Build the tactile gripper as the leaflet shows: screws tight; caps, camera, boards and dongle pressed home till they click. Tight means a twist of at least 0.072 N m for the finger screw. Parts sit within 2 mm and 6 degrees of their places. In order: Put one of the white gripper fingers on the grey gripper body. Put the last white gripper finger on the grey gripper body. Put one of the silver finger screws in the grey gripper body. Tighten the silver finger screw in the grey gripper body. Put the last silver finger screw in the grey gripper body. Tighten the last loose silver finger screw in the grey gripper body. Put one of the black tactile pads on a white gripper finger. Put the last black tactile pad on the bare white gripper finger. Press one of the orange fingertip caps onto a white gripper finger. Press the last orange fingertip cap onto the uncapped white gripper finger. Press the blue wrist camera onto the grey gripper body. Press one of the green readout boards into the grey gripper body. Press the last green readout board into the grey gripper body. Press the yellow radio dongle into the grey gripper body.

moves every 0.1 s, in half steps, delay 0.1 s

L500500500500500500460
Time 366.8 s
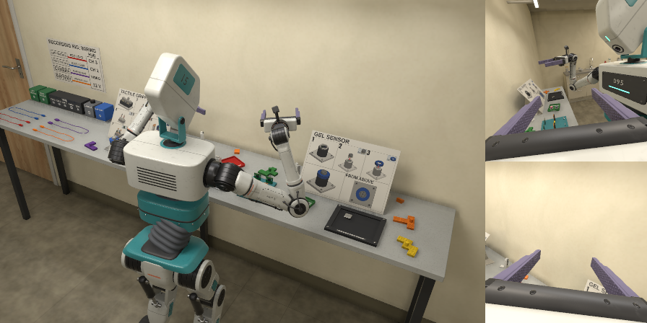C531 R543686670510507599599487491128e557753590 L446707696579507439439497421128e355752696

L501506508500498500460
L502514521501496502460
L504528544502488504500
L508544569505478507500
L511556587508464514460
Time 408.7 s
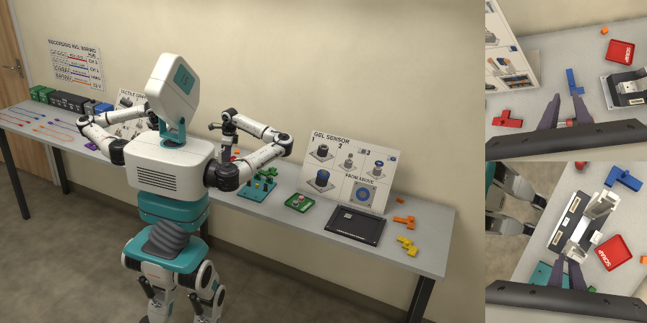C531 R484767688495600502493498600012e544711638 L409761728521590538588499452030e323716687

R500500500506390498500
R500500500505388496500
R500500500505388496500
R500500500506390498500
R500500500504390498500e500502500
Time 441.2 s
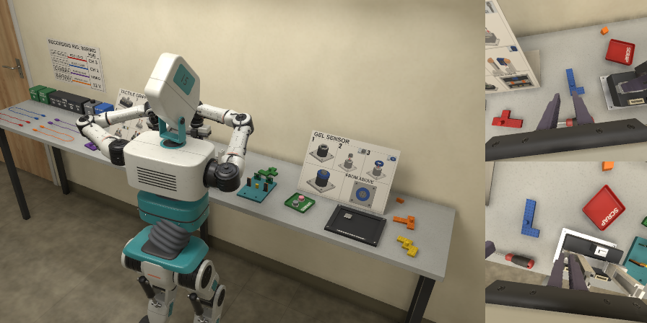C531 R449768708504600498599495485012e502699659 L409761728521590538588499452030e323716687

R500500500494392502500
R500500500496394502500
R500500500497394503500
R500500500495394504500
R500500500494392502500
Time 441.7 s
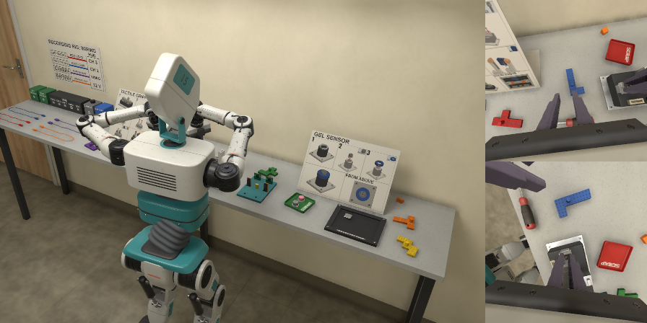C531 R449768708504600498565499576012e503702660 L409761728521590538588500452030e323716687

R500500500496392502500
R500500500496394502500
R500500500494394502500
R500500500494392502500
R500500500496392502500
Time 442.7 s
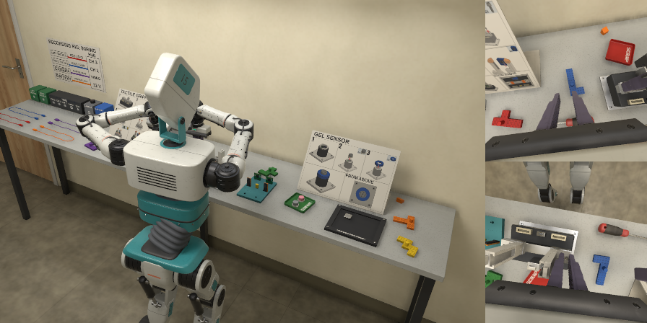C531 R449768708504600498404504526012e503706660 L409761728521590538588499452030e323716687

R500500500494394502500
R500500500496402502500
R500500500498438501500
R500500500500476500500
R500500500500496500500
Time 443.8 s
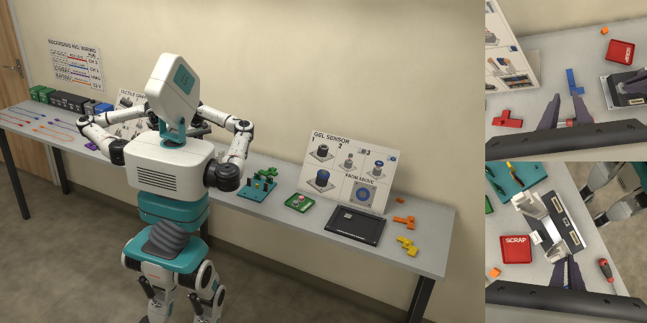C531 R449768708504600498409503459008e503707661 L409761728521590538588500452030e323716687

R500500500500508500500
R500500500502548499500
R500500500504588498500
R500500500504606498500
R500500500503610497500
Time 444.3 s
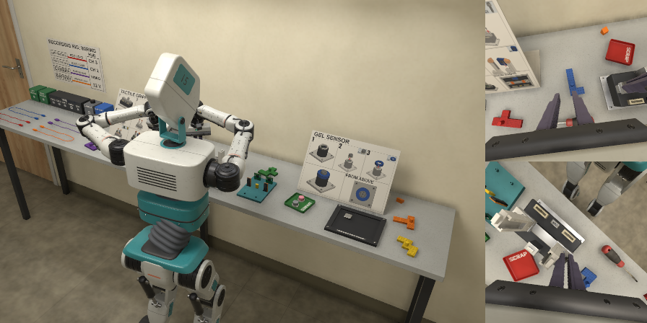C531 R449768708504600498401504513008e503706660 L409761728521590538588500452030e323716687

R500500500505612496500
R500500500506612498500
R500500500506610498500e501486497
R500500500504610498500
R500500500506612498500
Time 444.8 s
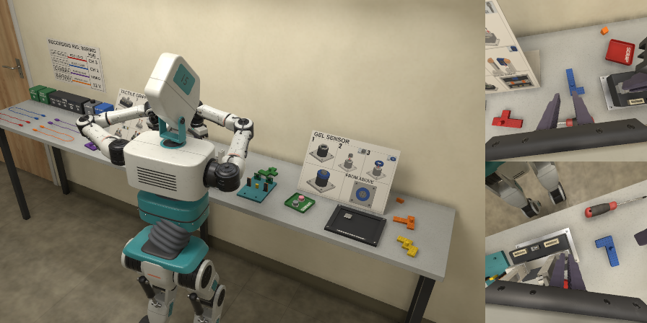C531 R449768708504600497461504592008e503704660 L409761728521590538588500452030e323716687

R500500500506612498500
R500500500506610498500
R500500500506610498500
R500500500506612498500
R500500500506612498500
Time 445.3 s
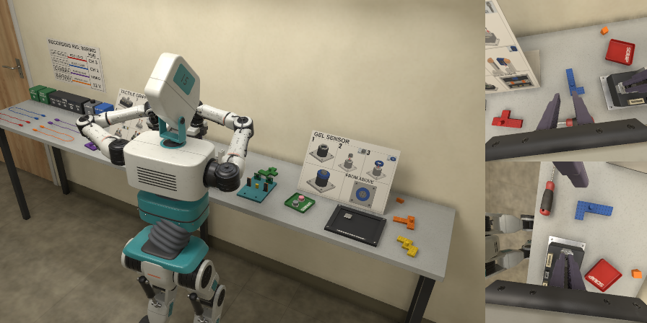C531 R449768708504600498561499580008e503702660 L409761728521590538588500452030e323716687

R500500500506610498500
R500500500506610498500
R500500500504612498500
R500500500504612498500
R500500500505610496500
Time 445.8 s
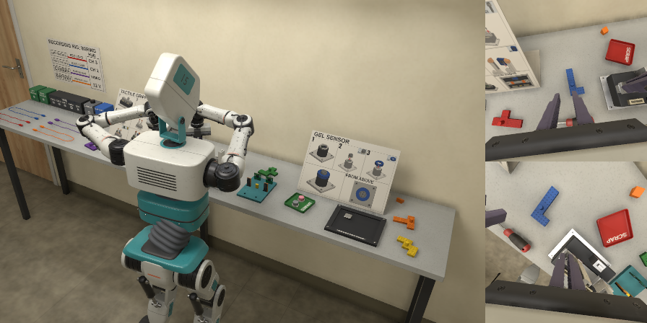C531 R449768708503600497599497487007e502699659 L409761728521590538588500452030e323716687

R500500500505610496500
R500500500505612496500
R500500500506612498500e494480496
R500500500506610498500
R500500500504610498500
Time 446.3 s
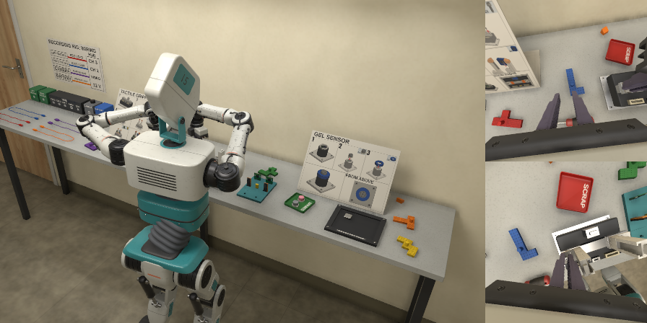C531 R449768708504600498539497408007e501695658 L409761728521590538588500452030e323716687

R500500500504610498500
R500500500503604497500
R500500500503566497500
hold
hold
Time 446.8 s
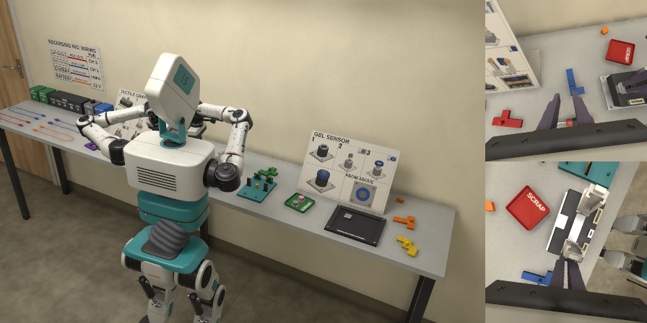C531 R449768708504600498470499405008e500692658 L409761728521590538588499452030e323716687

hold
R500500500500500500515
R500500500500500500504
hold
hold
hold
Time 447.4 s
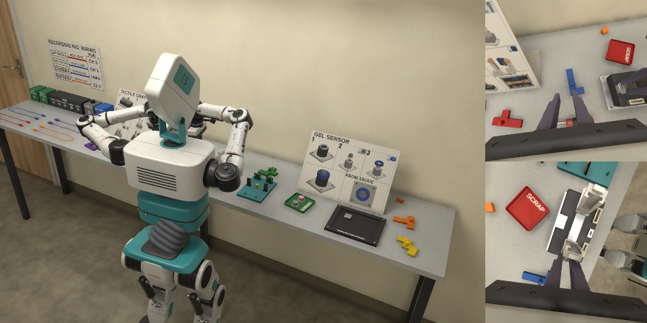C531 R449768708504600498470499405012e500692658 L409761728521590538588500452030e323716687

hold
R500500500498476501500
R500500500496432502500
R500500500497400503500
R500500500497390503500
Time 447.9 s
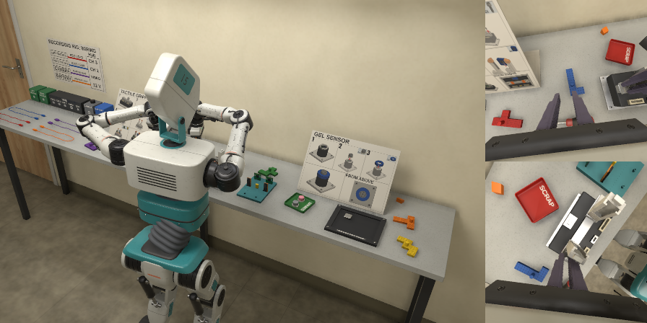C531 R449768708504600498513497401012e501694658 L409761728521590538588499452030e323716687

R500500500496388502500
R500500500494388502500
R500500500494390502500
R501500502496390502500
R500500500496388502500
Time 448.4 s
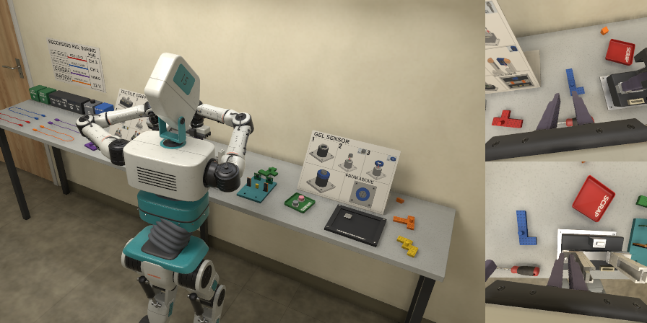C531 R449768708504600498592495462012e502698659 L409761728521590538588500452030e323716687

R500500500496388502500
R500500500494390502500
R502500499494390502500
R500500500494388502500
R500500500495388504500
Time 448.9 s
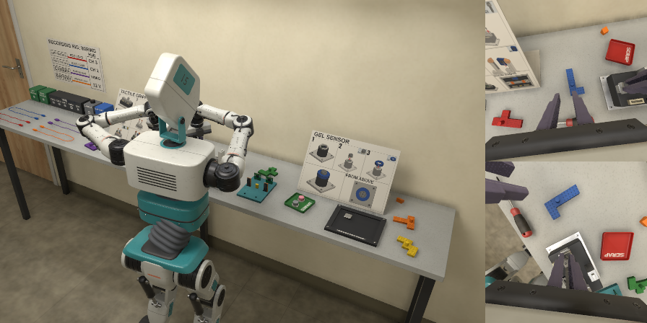C531 R449768708504600498579498561012e502701660 L409761728521590538588500452030e323716687

R500500500495390504500
R500500500496390502500
R500500500496390502500
R497500499494388502500
R500500500494388502500
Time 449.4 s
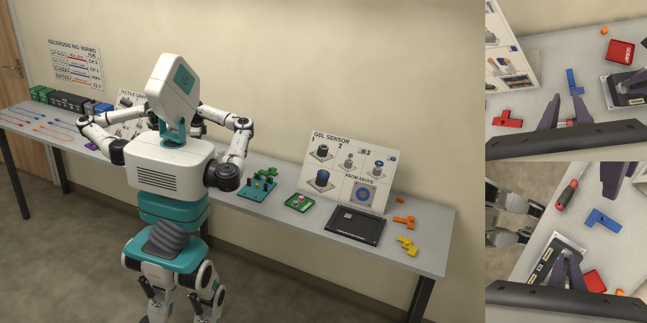C531 R449768708504600498487503599012e503704660 L409761728521590538588499452030e323716687

R500500500496390502500
R500500500496390502500
R500500500494388502500
R500500500494388502500
R500502500496390502500
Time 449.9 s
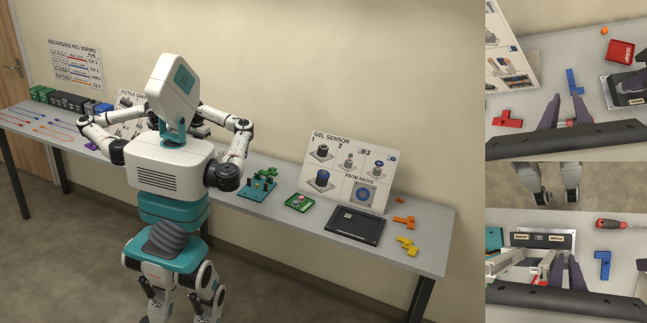C531 R449768708504600498408504538012e503706660 L409761728521590538588499452030e323716687

R500500500496390502500
R500500500494388502500
R500500500496414502500
R500500500498458501500
hold
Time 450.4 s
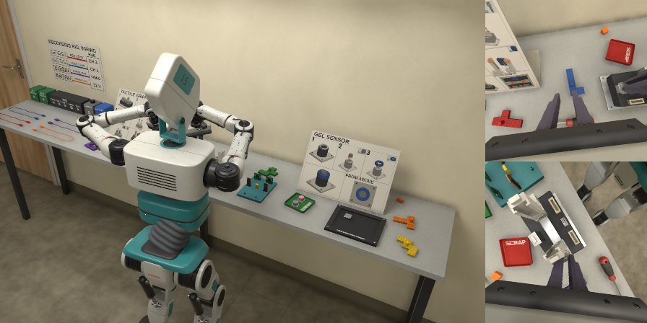C531 R449768708504600498409503460012e503707661 L409761728521590538588500452030e323716687

hold
R500500500500502500488
hold
hold
hold
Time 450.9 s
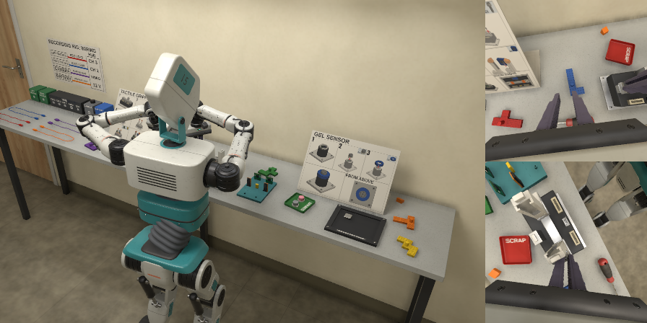C531 R449768708504600498408502460008e503707661 L409761728521590538588500452030e323716687

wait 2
R500500500502524499500
R500500500504568498500
R500500500503600497500
R500500500503610497500
R500500500506610498500
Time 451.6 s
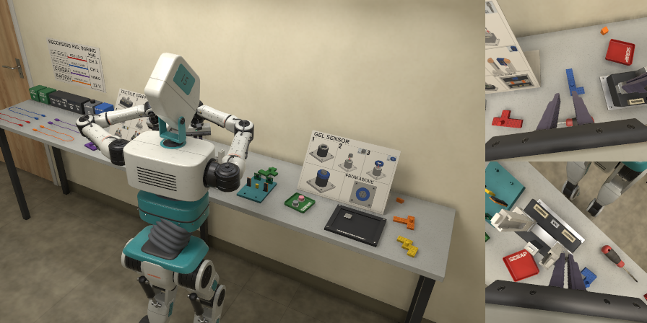C531 R449768708504600497401504513008e503706661 L409761728521590538588500452030e323716687

R500500500506610498500
R500500500506612498500
R500500500506612498500
R500500500506610498500e499486498
R500500500504610498500
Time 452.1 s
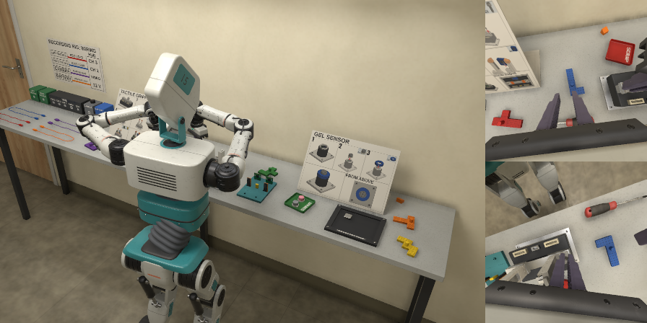C531 R449768708504600498461503592008e503704660 L409761728521590538588499452030e323716687

R500500500504612498500
R500500500506612498500
R500500500506610498500
R500500500506610498500
R502500499505612496500
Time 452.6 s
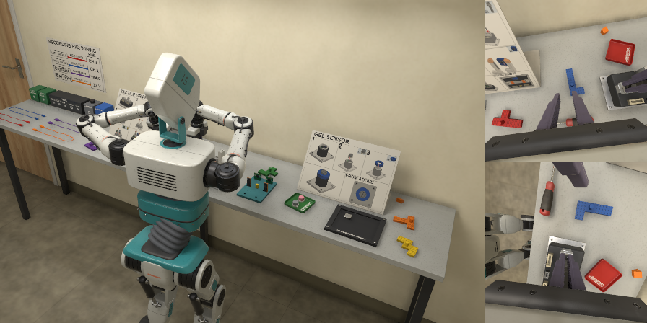C531 R449768708504600498560500580008e503702660 L409761728521590538588500452030e323716687

R502500499505612496500
R500500500506610498500
R500500500506610498500
R500500500503612497500
R500500500503612497500
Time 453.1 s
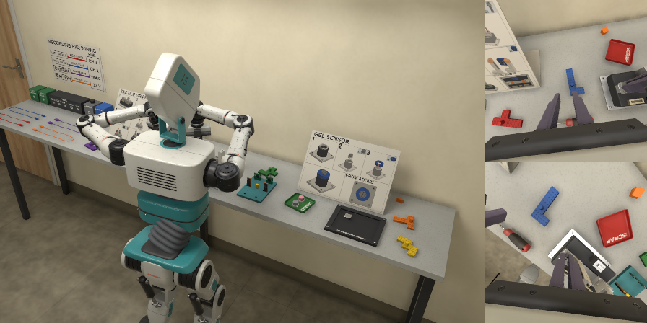C531 R449768708503600498599496488008e502699659 L409761728521590538588500452030e323716687

R500500500505610496500
R500500500506610498500
R500500500506612498500
R500500500506612498500e494480496
R500500500505610496500
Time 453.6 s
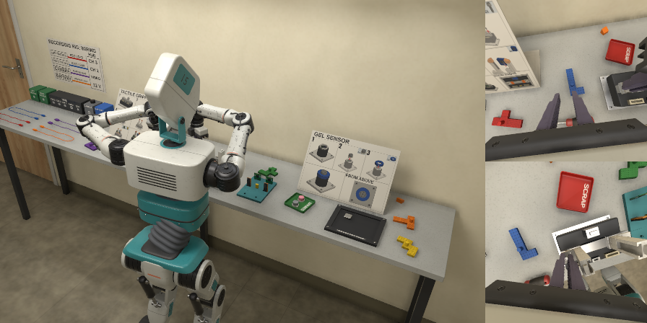C531 R449768708504600498539497408008e501695658 L409761728521590538588500452030e323716687

R500500500505610496500
R500500500504586498500
R500500500502542499500
hold
hold
